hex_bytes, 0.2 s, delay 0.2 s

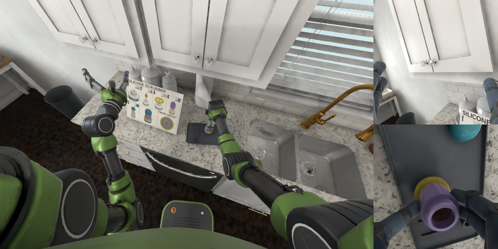R 160 844 536, -4 98 -20, -12 -20 -97, 37, tips 0 -26 144, 12 27 146, -12 29 146. L -319 380 487, -39 -21 89, 83 34 44, 126, tips 0 75 145, 12 -74 147, -12 -74 147. Base. Head 5 57. Camera 1828, 0 84 54, 100 0 0

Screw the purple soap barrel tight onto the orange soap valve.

81280382E7F3768AF0D33800800800800800800800800800800800800800800800000800800800800800800800800800800800800800800
